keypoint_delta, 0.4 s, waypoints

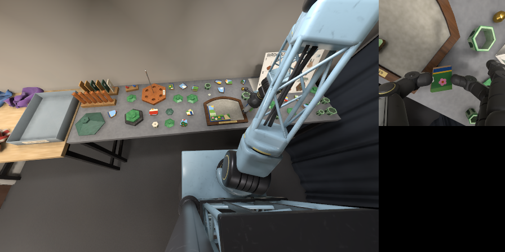R 422 738 528, 4 97 23, 73 -19 66, 34, tips 0 -30 158, 30 100 174, 0 27 160, -30 110 169. Base. Head -2 63. Camera 802, 0 89 45, 100 0 0

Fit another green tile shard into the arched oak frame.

R489503487494496490428502494t500504499i500500499m500495498r500502498 B500500500 E501500
